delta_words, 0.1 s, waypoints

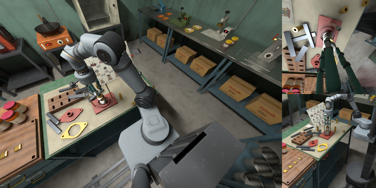R -321 564 395, -1 100 0, 100 1 -1, 50. Base. Camera 746, 0 83 55, 100 0 0

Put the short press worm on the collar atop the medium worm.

R down 5 tipnear 1 ccw 1 close 9 B500500500
